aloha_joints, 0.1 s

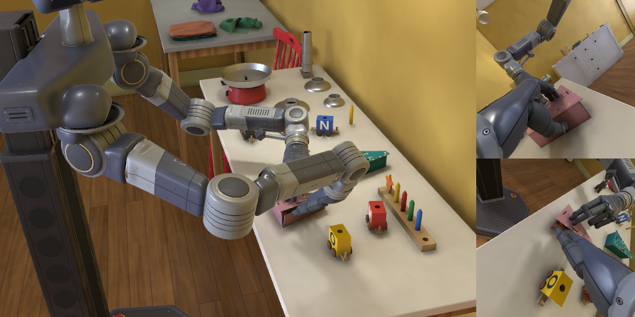R joints 26 77 -89 56 104 -80 -84, 546 -131 41, 8 -20 -98, -35 91 -21, 29, tips 56 104 75, 27 143 96, 4 152 103, -17 145 97, -40 123 85. L joints 31 45 -59 63 107 -80 -86, 487 21 49, -8 -54 -84, 11 83 -55, 55, tips 15 -12 124, 24 -82 125, 6 -82 125, -10 -40 66, -21 -39 59. Torso joints 503. Base. Camera 354 -1183 876, 0 86 -50, 100 -4 -6
[0.546, 0.788, -1.027, 1.097, 1.873, -1.400, -1.507, 0.57, 0.015, -0.012, 0.124, 0.024, -0.082, 0.125, 0.006, -0.082, 0.125, -0.010, -0.040, 0.066, -0.021, -0.039, 0.059, 0.455, 1.353, -1.556, 0.982, 1.809, -1.401, -1.464, 0.30, 0.056, 0.104, 0.075, 0.027, 0.143, 0.096, 0.004, 0.152, 0.103, -0.017, 0.145, 0.097, -0.040, 0.123, 0.085, 0.503, 0.000, 0.000, 0.000]

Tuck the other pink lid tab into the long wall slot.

[0.542, 0.787, -1.026, 1.091, 1.872, -1.398, -1.511, 0.57, 0.015, -0.012, 0.124, 0.024, -0.081, 0.125, 0.006, -0.081, 0.125, -0.010, -0.040, 0.066, -0.021, -0.039, 0.059, 0.455, 1.353, -1.556, 0.982, 1.809, -1.401, -1.464, 0.31, 0.056, 0.103, 0.075, 0.027, 0.144, 0.096, 0.004, 0.153, 0.102, -0.017, 0.145, 0.097, -0.040, 0.123, 0.085, 0.503, 0.000, 0.000, 0.000]
